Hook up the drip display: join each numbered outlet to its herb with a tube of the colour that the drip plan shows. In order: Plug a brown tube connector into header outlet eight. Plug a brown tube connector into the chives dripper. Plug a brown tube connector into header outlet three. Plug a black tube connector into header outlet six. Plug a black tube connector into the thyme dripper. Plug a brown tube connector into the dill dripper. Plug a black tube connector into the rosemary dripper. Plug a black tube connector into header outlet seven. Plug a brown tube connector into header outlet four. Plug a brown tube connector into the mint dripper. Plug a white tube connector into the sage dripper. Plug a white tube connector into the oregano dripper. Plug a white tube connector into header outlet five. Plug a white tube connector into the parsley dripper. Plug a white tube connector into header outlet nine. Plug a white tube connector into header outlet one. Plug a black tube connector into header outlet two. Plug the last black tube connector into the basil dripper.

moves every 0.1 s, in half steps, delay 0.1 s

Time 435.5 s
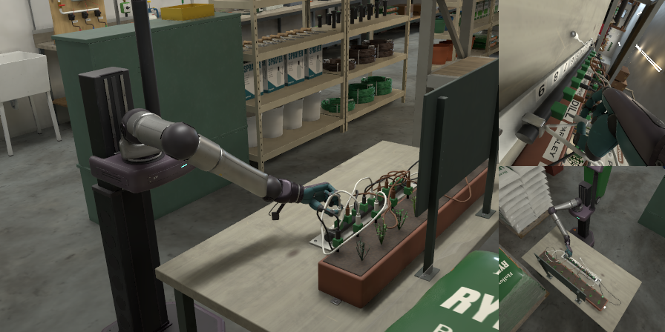C522 R565690610578533448555501583000t518536606i520558608m507545563r490543556l477542551e452614576

R498508500
R498508500
R498508502
R498510502
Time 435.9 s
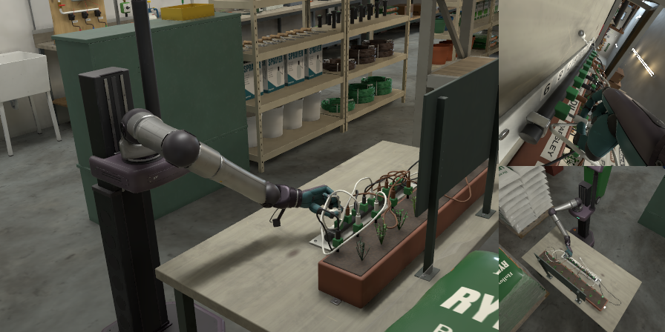C522 R565691610581526447555501584000t518536606i520558608m507545563r490543556l477542551e452619575

R498508500
R496508500
Rt501510495i501490494
Rt502512494i502488493
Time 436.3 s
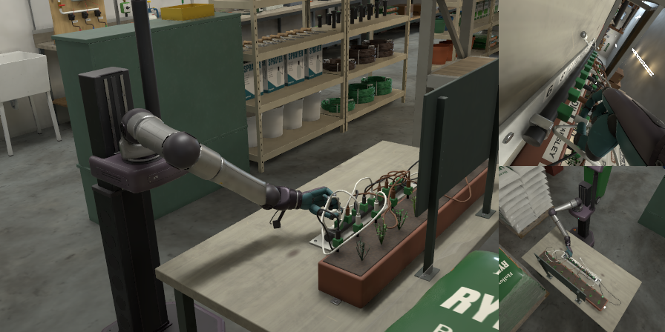C522 R565692610581525447555501584000t517536606i520558608m507545563r490543556l477542551e452620575

Rt502513493i502486492
Rt502515492i500484490
Rt503516490i497483488
R498498500t504517489i502482487
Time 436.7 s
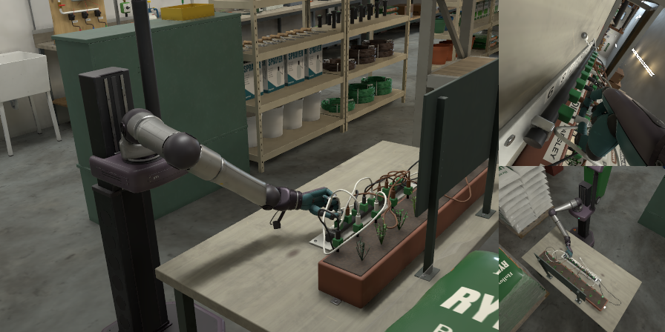C522 R565693610581526447555501584000t516537606i519558609m507545563r490543556l477542551e452620575

Rt504514493i503485491l501500500e500508500
Rt503509495i502489494m500501499l501500499
R498504500t503508496i502491495
R498510498500500498500
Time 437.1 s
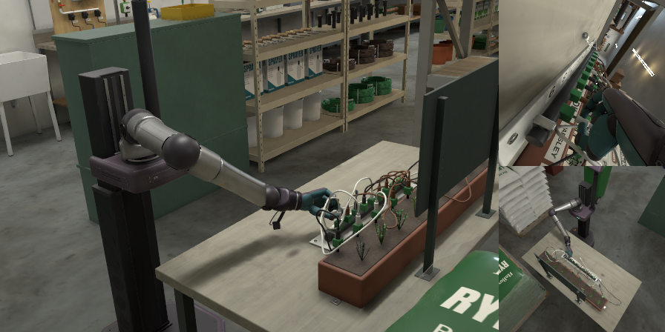C522 R565693610581526447555501584000t516536606i518558608m507545562r490543556l478542551e452621575

R496516498m500499501
R496520498t503510495i502489494l500500501
R496518498502500500500t503512494i502488493
R496516500t504514492i503486491
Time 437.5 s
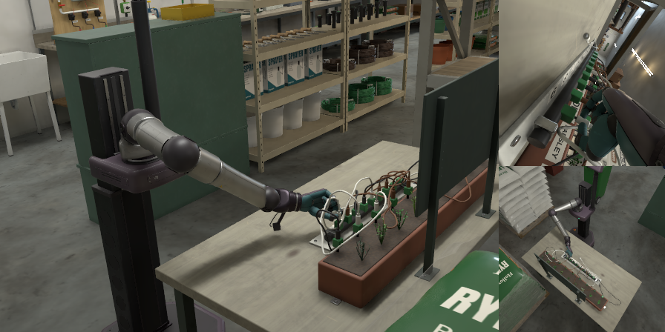C522 R565694610581525447555501584000t515536606i519558608m507545562r490543556l478542550e451623575

Rt504515491i503484490
R494514500502500500500t505517491i504483489
R494514500t505518490i504482488
R494514500
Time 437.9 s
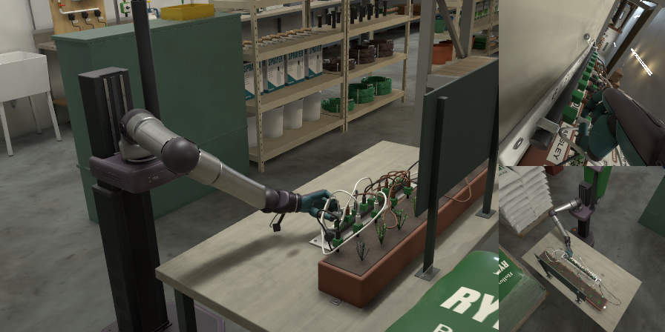C522 R565695610581525447555500584000t514537605i518558608m507545563r490543556l478542551e451623575

R494514500
hold
hold
R494510501
hold
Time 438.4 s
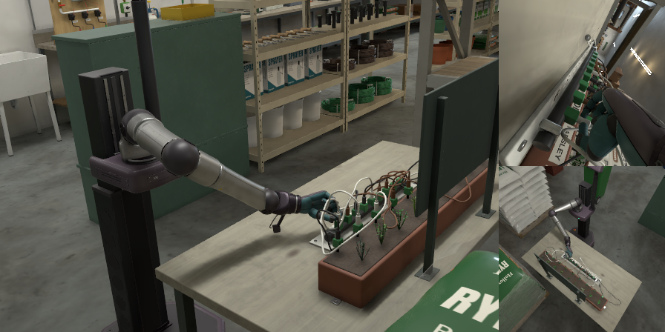C522 R564696610581525447555499584000t514537606i518558609m507545563r490543556l478542551e451624575

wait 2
R494504500
R494500500
Rt505512493i503487491m500500502r500499502l501499502
Rt504502498i501497496m500499506r500499503
R494500500t503494500i500505499m500497509r500497508l501497507
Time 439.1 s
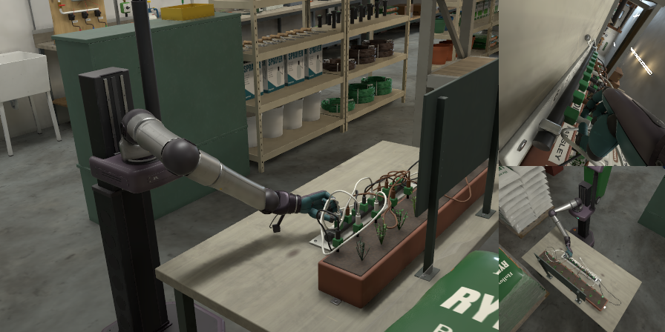C522 R564695610581525447555499584000t515537606i518558609m507545563r490543556l478542551e451624575

Rt502493501i499506499m500499508r500499505l500498504
Rt501492502i499506500m499500506
Rt500497501i499503500r500500502l500500502
Rl501499502
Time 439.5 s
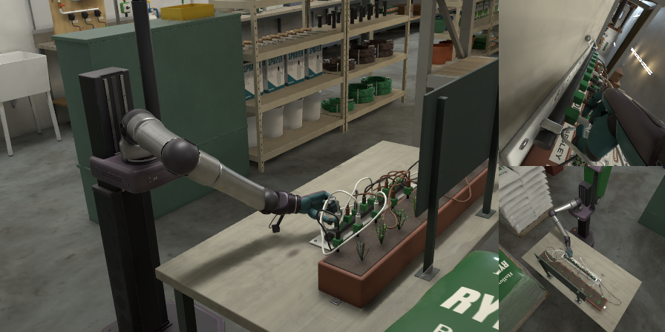C522 R564696610581525447555499584008t517530606i518564607m506543573r490541562l478539557e451624575

R498498502r500500502l501499502
R489498507i500499500r500500502l501500502
R479496514
R466492521r500499501e490498495
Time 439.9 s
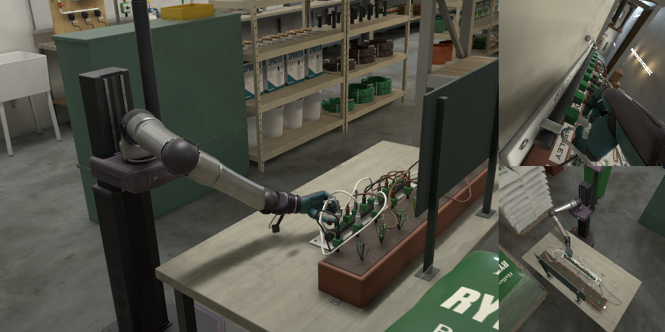C522 R564696610581525447555499584009t517530606i518565607m506543574r490541565l479538559e451624575

R456486526
R451466530
R451442530
R456424526e480432496
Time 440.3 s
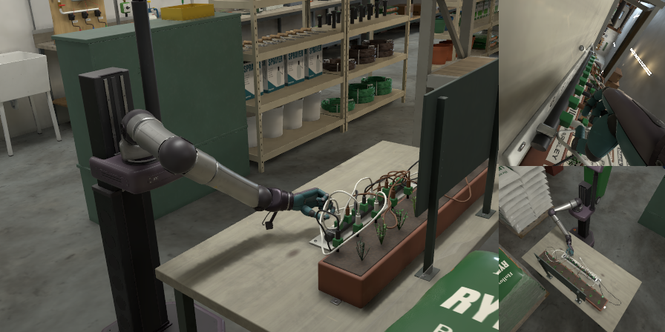C522 R558694614581525447555499584009t517530606i518564608m506543574r490540566l479539560e449622574

R464420521e480432498
R477440514
hold
hold
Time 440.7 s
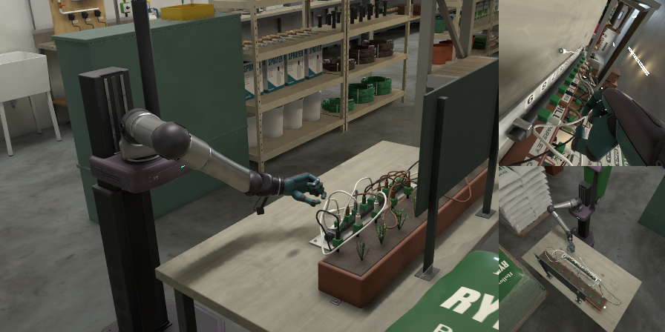C522 R552681618581525447555499584009t517530606i518564608m506543574r490540566l479539560e446610573

hold
hold
B500501500
B500507500
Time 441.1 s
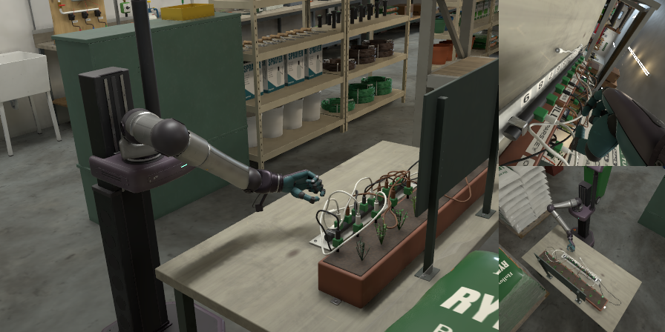C522 R552681618581525447555499584009t517530606i518564608m506543574r490540566l479539560e446610573

B500518500
B501532500
B501544500
B501554500
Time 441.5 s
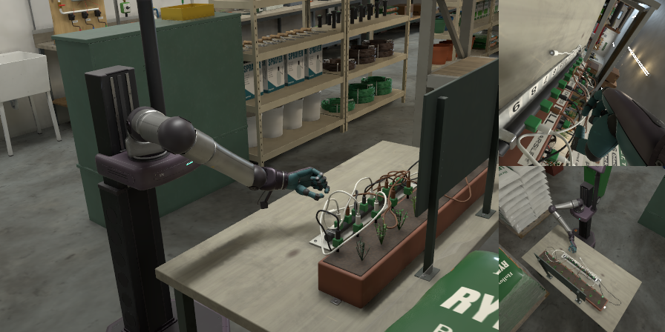C522 R557680625581525447555499584009t517530606i518564608m506543574r490540566l479539560e450610578

B501561500
R498498502 B502564500
B502565500
B501563500
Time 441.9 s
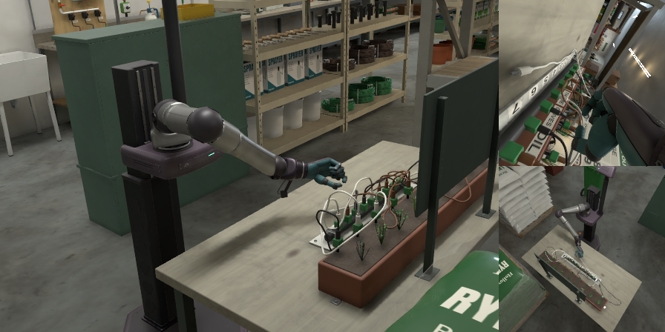C522 R578681647581525447555499584009t517530606i518564608m506543574r490540566l479539560e472610602

B501558500
B501549500
B501539500
B500527500
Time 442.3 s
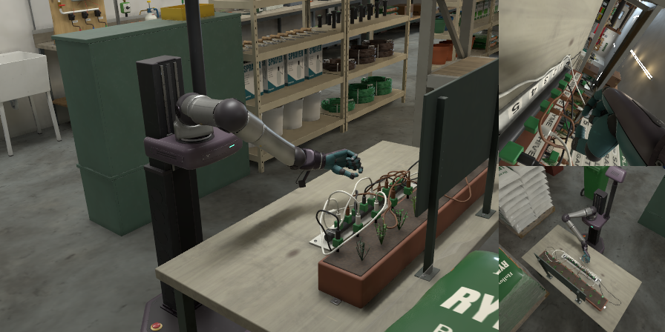C522 R591681662581525447555500584009t517530606i518564608m506543574r490540566l479539560e483610615

B500514500
hold
hold
hold
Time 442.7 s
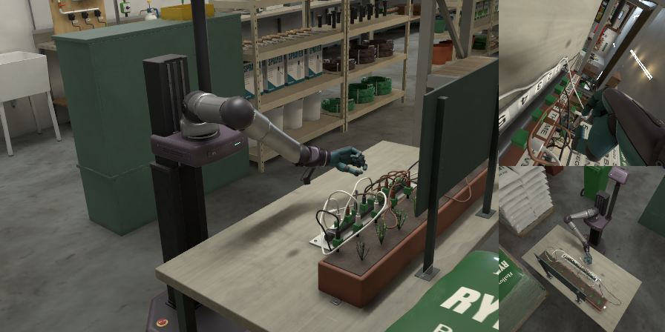C522 R594681665581525447555499584009t517530606i518564608m506543574r490540566l479539560e488609620

hold
hold
hold
hold
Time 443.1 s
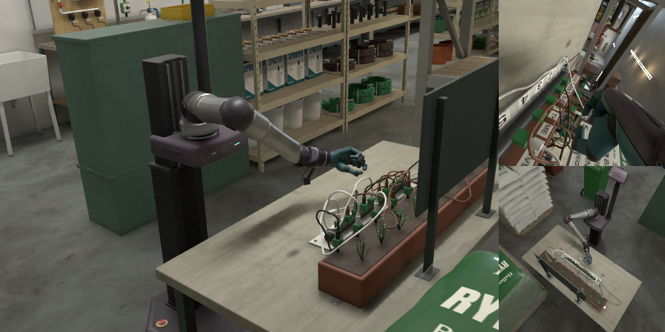C522 R594681665581525447555499584009t517530606i518564608m506543574r490540566l479539560e488610620

R479496488505504508500t499493500i499507500
R464496477511508517500t498484505i498518506
R456494468518512526500t498482513i496526517
R458494470521514532500t499476516i499522516
R464494473525516534500t500482512e477422516
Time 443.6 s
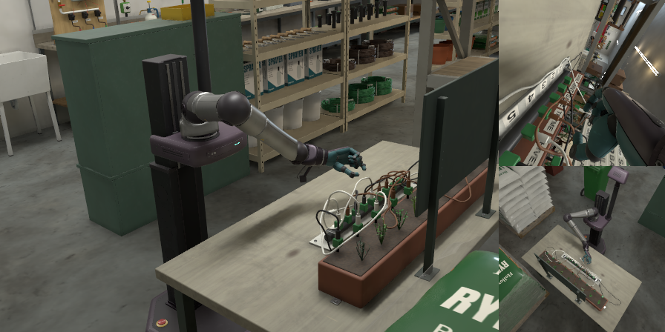C522 R590681663577534446558499582031t516516612i515582616m506543574r490540566l479539560e485604620

R466496477527518536500i501505502e482422523
R468496479529518535500e484424525
R468496477531518535500t500499500e485422531
R468496477531518535500t499499500e487424533
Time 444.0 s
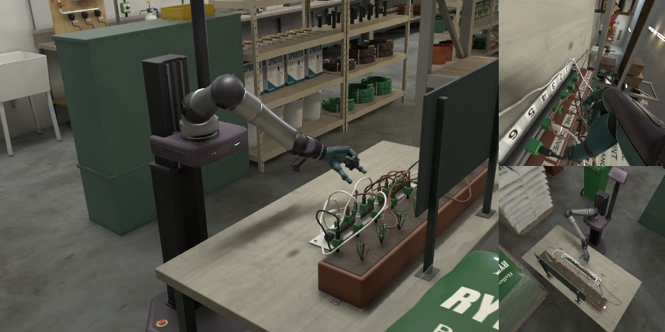C522 R584681658563555446565500576056t516499624i515596625m506543574r490540566l479539560e482592623

R468498477531518535500e489426537
R468498477533518533500e491432539
R468496477534518531500e493436542
R468496477534518531500
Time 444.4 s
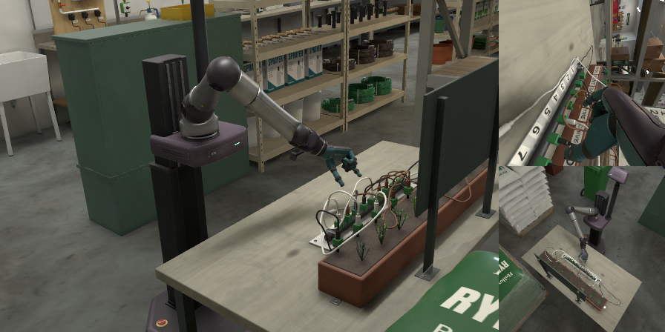C522 R579682655546575452572500569057t515498624i515596625m506543574r490540566l479539560e480580629

R468496477534518529500
R468498475536518529500
R468498475536518529500
R468498475538518527500
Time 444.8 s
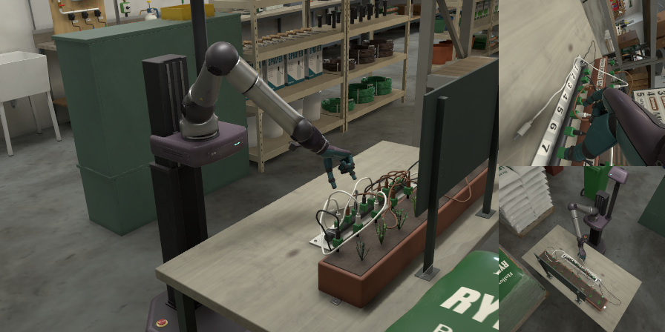C522 R573682652528589465579500561057t515498624i515596625m506543574r490540566l479539560e479571635

R468498477538516527500
R466498477538518525500
R468498475538518525500
R468502475538518523500
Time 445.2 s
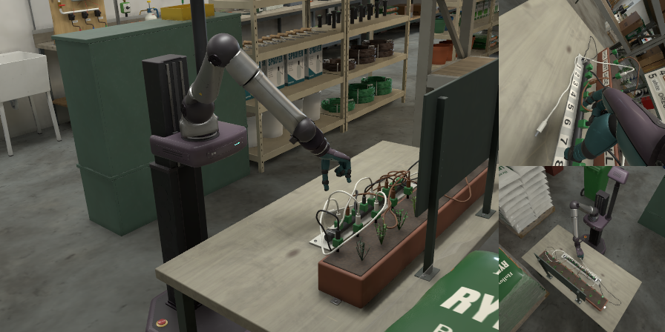C522 R567683648511598483585500553057t515498624i515596625m506543574r490540566l479539560e481566640

R468508475540516523500
R468514477540516521500
R470518479540518521500
R473524482541518519500e514536473
